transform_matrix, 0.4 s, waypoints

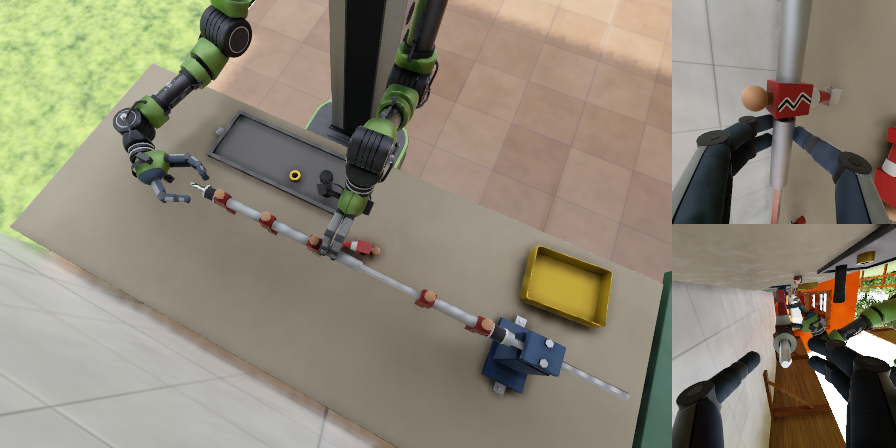R 651 -114 128, -1 100 0, -100 -1 0, 52, tips 0 -35 145, 12 34 147, -12 34 147. L 645 250 131, 88 0 -47, -47 0 -88, 17, tips 0 16 144, 12 -18 146, -12 -18 146. Base. Camera 838 361 889, -31 -16 -94, -45 89 -1
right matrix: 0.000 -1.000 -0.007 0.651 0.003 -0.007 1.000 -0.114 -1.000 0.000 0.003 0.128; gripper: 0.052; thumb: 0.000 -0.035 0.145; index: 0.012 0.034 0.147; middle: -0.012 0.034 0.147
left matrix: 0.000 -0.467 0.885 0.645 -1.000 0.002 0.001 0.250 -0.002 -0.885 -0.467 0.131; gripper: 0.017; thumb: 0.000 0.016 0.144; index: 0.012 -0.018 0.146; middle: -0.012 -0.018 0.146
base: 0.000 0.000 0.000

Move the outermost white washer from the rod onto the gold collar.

right matrix: 0.001 -1.000 -0.004 0.651 0.002 -0.004 1.000 -0.109 -1.000 -0.001 0.002 0.128; thumb: 0.000 -0.036 0.145; index: 0.012 0.034 0.146
left matrix: 0.000 -0.467 0.884 0.645 -1.000 0.002 0.001 0.251 -0.002 -0.884 -0.467 0.131; gripper: 0.003; thumb: 0.000 0.005 0.140; index: 0.012 -0.007 0.142; middle: -0.012 -0.007 0.142
base: 0.000 0.000 -0.001
